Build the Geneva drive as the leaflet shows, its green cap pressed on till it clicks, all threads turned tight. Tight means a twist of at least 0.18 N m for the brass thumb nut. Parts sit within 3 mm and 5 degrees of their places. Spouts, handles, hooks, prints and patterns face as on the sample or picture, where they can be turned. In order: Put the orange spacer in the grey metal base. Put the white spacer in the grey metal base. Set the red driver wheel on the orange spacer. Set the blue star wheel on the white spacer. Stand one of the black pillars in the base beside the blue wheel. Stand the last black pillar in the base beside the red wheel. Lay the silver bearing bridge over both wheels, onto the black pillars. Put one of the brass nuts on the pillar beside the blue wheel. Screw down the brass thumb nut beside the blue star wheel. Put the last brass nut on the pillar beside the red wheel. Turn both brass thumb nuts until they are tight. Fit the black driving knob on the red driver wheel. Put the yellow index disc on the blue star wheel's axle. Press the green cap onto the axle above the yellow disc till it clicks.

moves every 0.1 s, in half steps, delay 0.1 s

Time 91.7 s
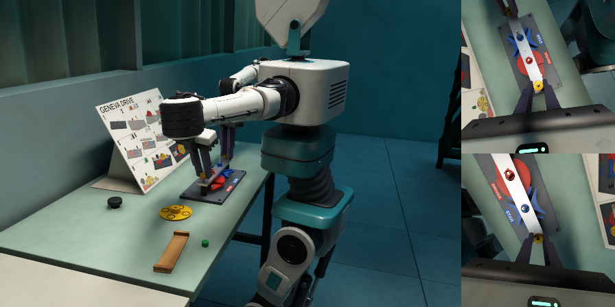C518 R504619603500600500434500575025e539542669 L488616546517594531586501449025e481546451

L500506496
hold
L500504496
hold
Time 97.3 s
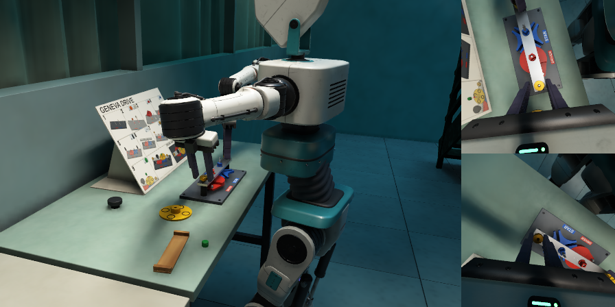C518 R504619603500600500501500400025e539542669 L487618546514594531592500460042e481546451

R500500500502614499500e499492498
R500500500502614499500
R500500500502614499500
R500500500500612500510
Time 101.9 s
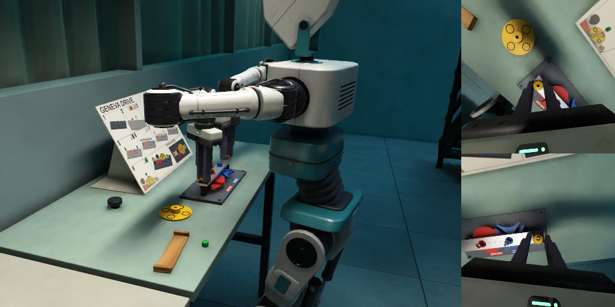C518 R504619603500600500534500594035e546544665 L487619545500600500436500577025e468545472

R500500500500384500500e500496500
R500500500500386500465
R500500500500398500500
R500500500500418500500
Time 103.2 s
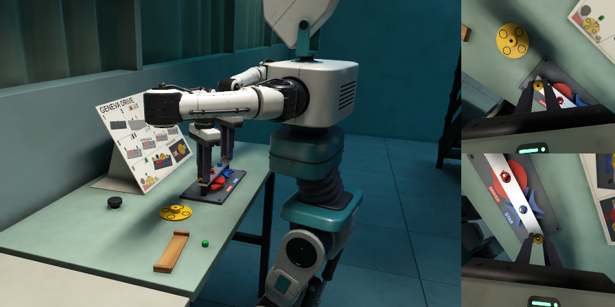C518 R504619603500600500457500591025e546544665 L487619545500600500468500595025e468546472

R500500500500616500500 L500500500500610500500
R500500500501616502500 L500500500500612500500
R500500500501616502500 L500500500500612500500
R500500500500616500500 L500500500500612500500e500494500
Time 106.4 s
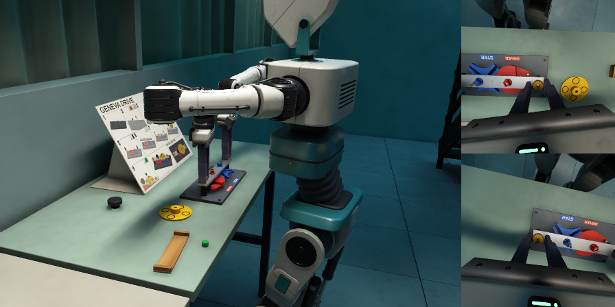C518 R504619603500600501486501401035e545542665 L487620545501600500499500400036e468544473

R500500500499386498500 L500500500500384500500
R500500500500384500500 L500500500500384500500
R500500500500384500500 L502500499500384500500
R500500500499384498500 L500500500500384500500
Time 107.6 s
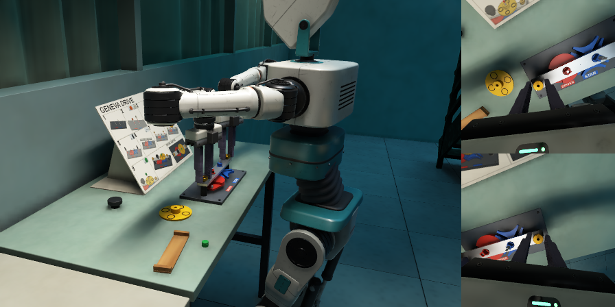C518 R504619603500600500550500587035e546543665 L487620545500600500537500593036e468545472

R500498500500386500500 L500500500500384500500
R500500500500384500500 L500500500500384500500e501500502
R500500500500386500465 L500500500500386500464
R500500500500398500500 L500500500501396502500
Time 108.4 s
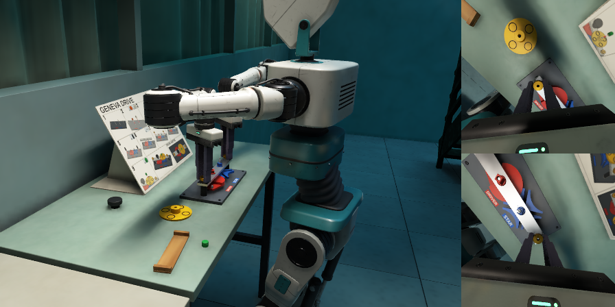C518 R504619603500600500453500588025e545544665 L487620545500600500439500579025e468546473

R500500500500616500500 L500500500500616500500
R500500500500618500500 L500500500500618500500e500498500
R500500500501618502500 L500500500500616500500
R500500500501616502500 L500500500500616500500
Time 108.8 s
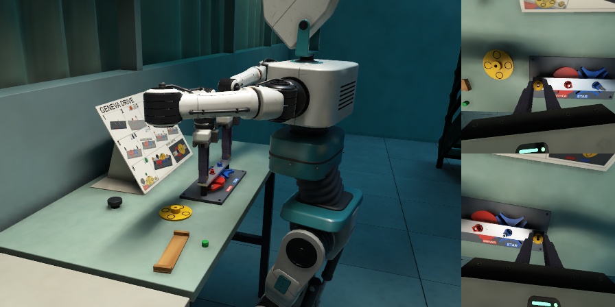C518 R504619603500600500539500592025e546543665 L487620545500600500523500597025e468545472

R500500500500616500500 L500500500500616500500e501494497
R500500500500616500500 L500500500500616500500
R500500500500616500500 L500502500500616500500
R499500498500618500500 L499502498500616500500
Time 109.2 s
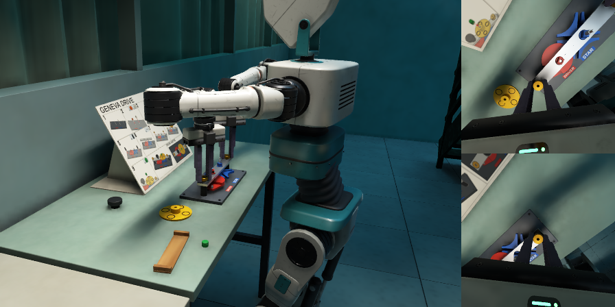C518 R504619603500600500596500528025e546543665 L487620545500600500590500544025e468545472

R499500498500618500500e498494497 L499502498500616500500e500496500
R499500498500616500500 L499502498500616500500
R499500498502616499500 L499502498500618500500
R499500498502616499500 L499502498500618500500e500498504
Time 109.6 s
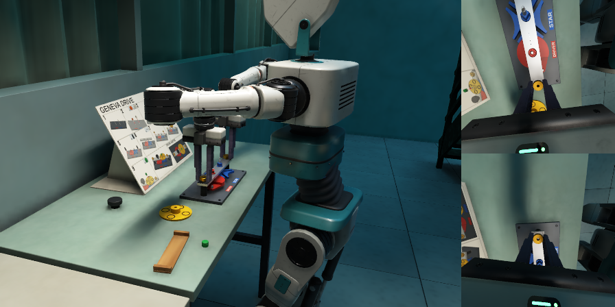C518 R504619603500600500582500443025e546543665 L487620545500600500591500458025e468544472

R497500499501616502500 L499502498500616500500
R497500499501618502500 L499502498500616500500
R497500499501618502500 L499502498500616500500e500494500
R497500499503616501500e500492500 L499502498500616500500
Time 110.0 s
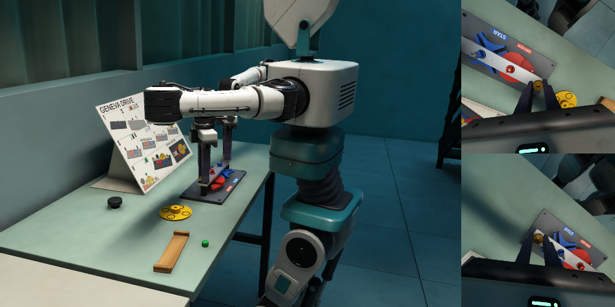C518 R505619603500600500496500400025e546544665 L487620545501600500513500401025e468544473

R498500501503616501500 L499502498500616500500
R498500501503616501500 L497502499500616500500e499496505
R498500501503616501500 L497502499501616502500
R498500501502618499500 L498502501501616502500
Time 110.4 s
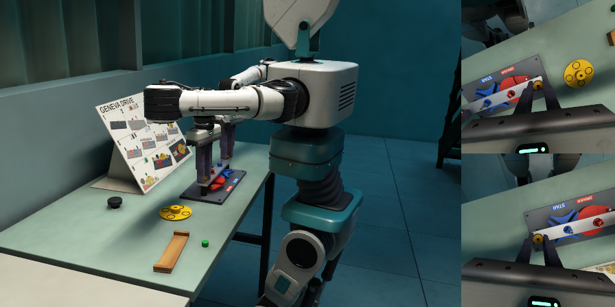C518 R504619603500600499420500440025e546542665 L487620545500600500432500427025e468543473

R498500501502616499510 L498502501500614500511
R498500501502602499500 L498502501500604500500e499496503
R498500501502584499500 L500502500501584502500
R498500501502550499500 L500500500500550500500
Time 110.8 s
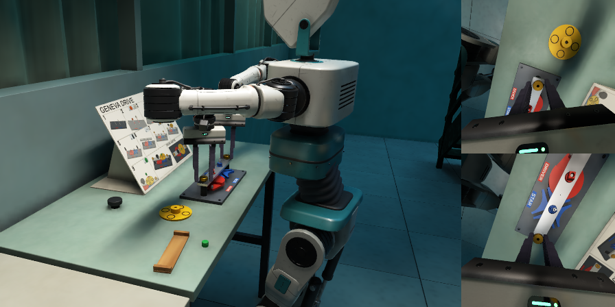C518 R504619603500600500400500506031e546542665 L487620545500600500401500489036e468543473

hold
hold
hold
R500500500500500500500
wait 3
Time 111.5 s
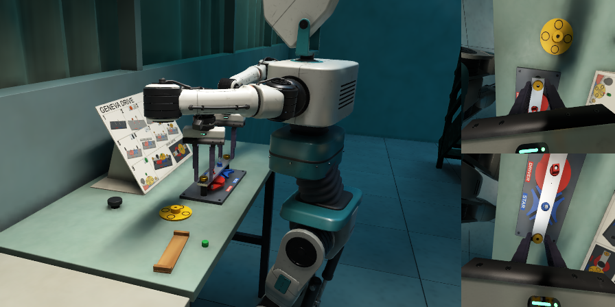C518 R504619603500600500402500521035e545542665 L487620545500600499400500503036e468543473

R502500499500492500500 L500500500500492500500
R500500500500454500500 L500500500500454500500
R500500500500412500500 L500500500500412500500
R500500500500394500500 L500500500500394500500e501500497
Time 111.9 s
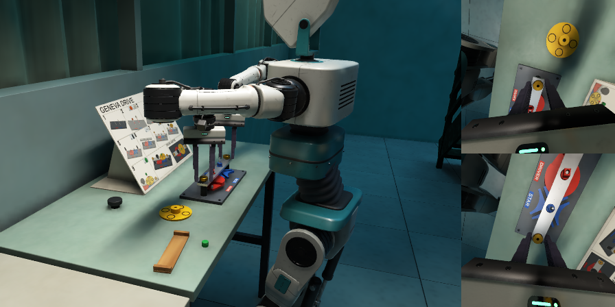C518 R504619603500600500401500486035e545542665 L487620545500600500405500468036e468543473

R500500500500392500500 L500502500500392500500
R501500502500390500500 L500500500500390500500
R500500500500390500500 L500500500500390500500e500498500
R500502500500392500500 L500500500500390500500
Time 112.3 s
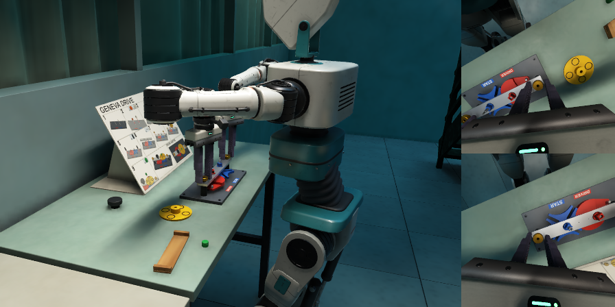C518 R504619603500600500444500417035e545543665 L487620545500600500460500408036e468543473

R500500500500392500500 L500500500500390500500
R500500500499390498500 L500500500500392500500
R500500500499390498500 L500500500500392500500e500498500
R500500500500390500500 L500500500500390500500
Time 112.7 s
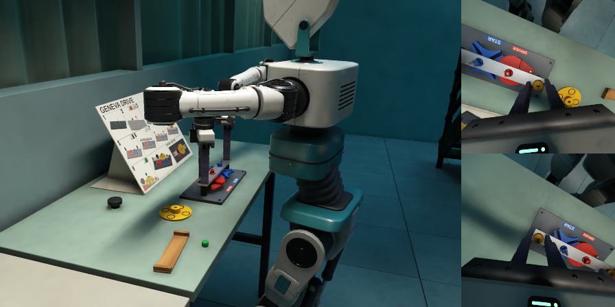C518 R504620603500600500514500401035e546543665 L487620545500600500531500405036e468544472

R500500500500390500500 L500500500500390500500
R502502499500392500500 L500500500500390500500
R500500500500392500500 L500500500500390500500e501500502
R500500500500390500500e498494497 L502500499500392500500
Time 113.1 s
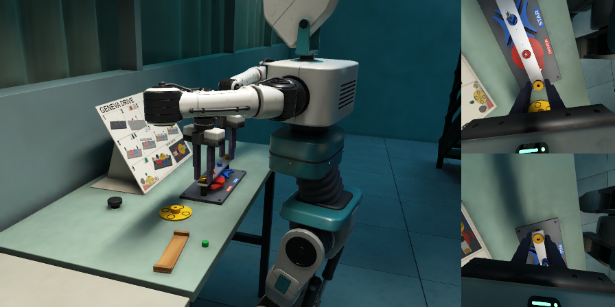C518 R504620603500600500582500443035e545543665 L487620545500600500592500460036e468545472

R500498500499390498500 L500500500500392500500
R499498498499392498500 L500500500499390498500
R500502500500392500500 L500500500499390498500
R498500501500390500500 L500500500500390500500e500500500
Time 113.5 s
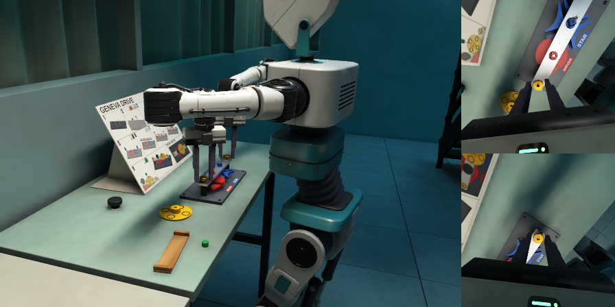C518 R504620603500600500597500523035e545543665 L487620545500600500591500541036e468545472

R500500500500390500500 L500500500500390500500
R502500499500390500500 L500500500500390500500
R500500500500392500500 L500502500500390500500e502502499
R500500500500392500500 L500500500500392500500
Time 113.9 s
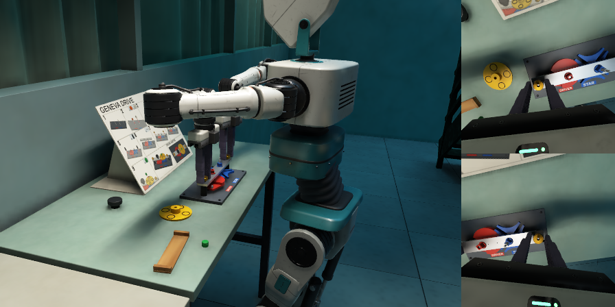C518 R504620603500600500548500588035e546543665 L487620545500600500530500595036e468545472

R500500500500390500500 L500498500500392500500
R500500500502390499500 L500500500500390500500e499502498
R500500500502394499465 L500502500500392500464
R500500500499404498500 L500500500500404500500
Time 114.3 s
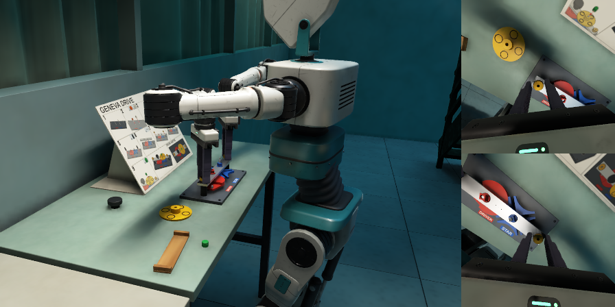C518 R504619603500600500467500594035e545544665 L487620545500600500450500586036e468546472

R500500500499422498500 L500500500500422500500e498500501
R500500500500456500500 L500500500500456500500
R500500500500486500500 L500500500500486500500
R500500500500498500500
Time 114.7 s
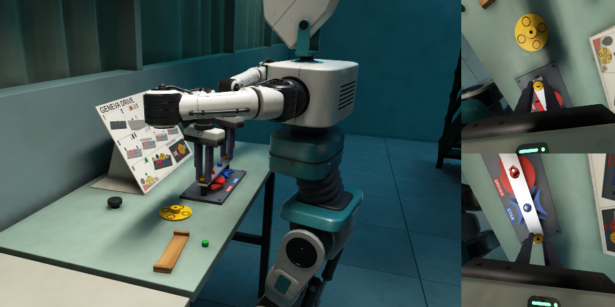C518 R504620603500600500428500569024e545544665 L487620545500600500416500554025e468546473

hold
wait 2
R500500500500546500500 L500500500500546500500
R500500500500592500500e499494498 L500500500500592500500
R500500500500608500500 L500500500500606500500
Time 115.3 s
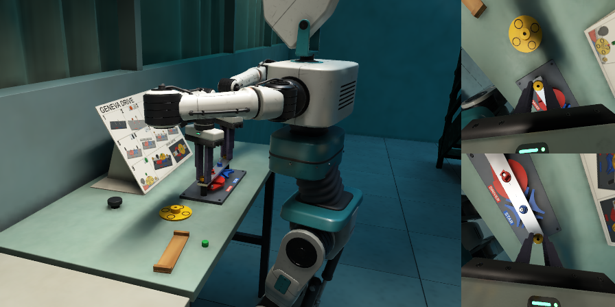C518 R504620603500600500446500584024e545544665 L487620545500600500431500573025e468546473

R500500500501608502500 L500500500500608500500e502492499
R500500500501608502500 L500500500500608500500
R500500500501608502500 L500500500500608500500
R500500500501608502500 L500500500500608500500
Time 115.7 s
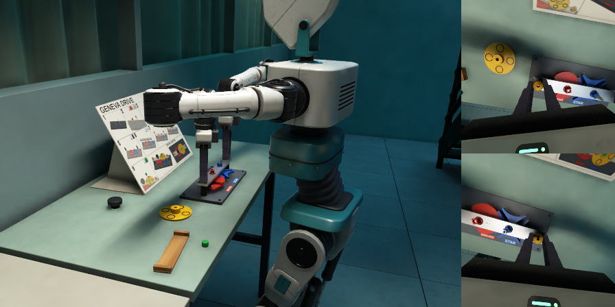C518 R504620603500600500536500593024e546544665 L487620545500600500517500599025e468545473

R500500500501608502500 L500500500500608500500e500492500
R500500500503608501500 L500500500500608500500
R500500500503608501500 L500500500500608500500
R499500498503608501500e495494496 L500500500500608500500
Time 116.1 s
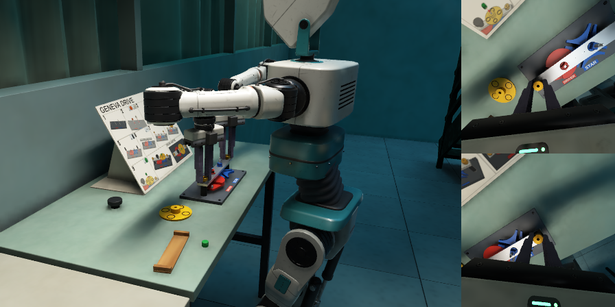C518 R504620603500600500589500546024e546544665 L487620545500600500578500563025e468544473

R499502498500608500500 L499500498500608500500
R499502498500608500500 L499500498500608500500
R499502498500608500500 L499500498500608500500
R499502498500608500500e497494495 L499500498500608500500
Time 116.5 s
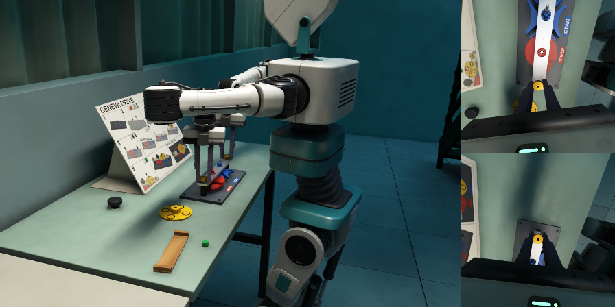C518 R504620603500600500590500457024e546544665 L487620545500600500597500475025e468544473

R499502498500608500500 L499500498500608500500e501498502
R497502499502608499500 L499500498500608500500
R497502499502608499500 L499500498500608500500
R497502499501610502500 L499500498500608500500
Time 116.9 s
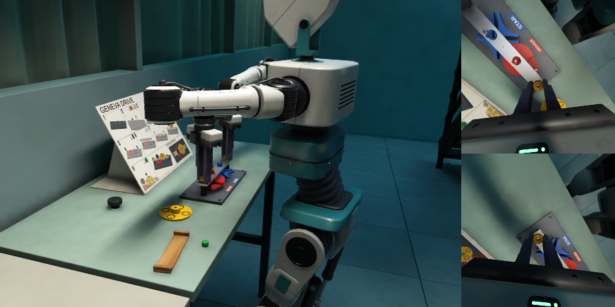C518 R505620603500600500529500404024e546543665 L487620545500600500547500412025e468544472

R497502499501610502500 L499500498500608500500
R497502499503608501500 L499500498500608500500e500490504
R498502501503608501500 L499500498500608500500
R498502501503608501500 L497500499500608500500
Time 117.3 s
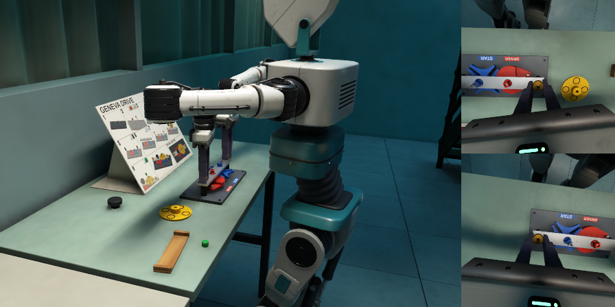C518 R505620603500600499449500414024e546543665 L487620545500600500467500406025e468543473

R498502501502608499500 L497500499500610500500
R498502501502608499500 L498500501500610500500
R498502501502608499500e499492498 L498500501500608500500
R498502501502608499500 L498500501501608502500e500494500
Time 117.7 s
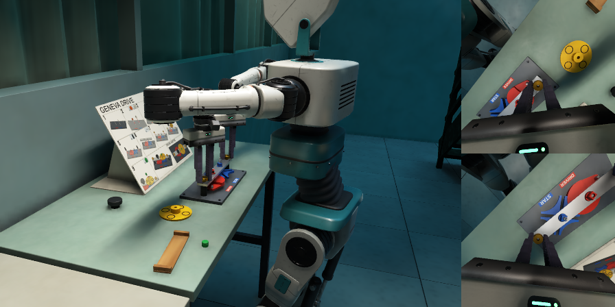C518 R504620603500600499402500479024e546543665 L487620545500600500408500461025e468544473

R498502501502602499500e495500496 L500500500501600502500
R498502501502564499500 L500500500500562500500
L500500500500522500500
hold
